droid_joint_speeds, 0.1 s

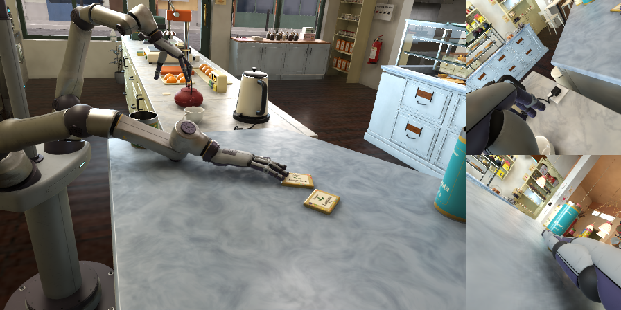R joints -2 63 50 -87 13 72, 872 -232 957, 46 -2 -89, 89 -6 46, 29, tips 61 114 82, 33 157 108, 5 162 118, -21 153 114. L joints -27 7 99 -46 57 50, 491 220 1149, 0 1 -100, -99 -17 0, 106, tips 17 12 136, 28 -115 137, 6 -116 138, -18 -116 134. Camera 903 -1116 1473, -10 90 -43, 99 14 6

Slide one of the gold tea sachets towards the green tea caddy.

[-0.10, 0.31, -0.67, 1.29, 0.14, -1.31, 0.73, 0.000, 0.000, 0.000, 0.000, 0.000, 0.000, 0.000, -0.015, 0.011, 0.000, 0.000, 0.000, 0.00, 0.00, 0.00, 0.00, 0.00, 0.00, 0.00, 0.000, 0.000, 0.000, 0.000, 0.000, 0.000, 0.000, 0.000, 0.000, 0.000, 0.000, 0.000]
